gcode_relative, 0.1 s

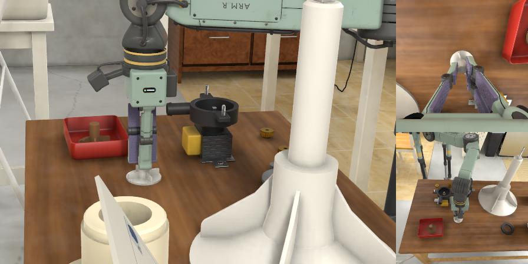R 852 56 700, 0 0 -100, -22 -98 0, 16. Camera 1212 951 1106, -42 -83 -35, -90 44 4

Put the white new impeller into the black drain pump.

G91 G1 X-0.9 Y-0.6 Z8.8 A0.0 B0.0 C0.0 S8.8
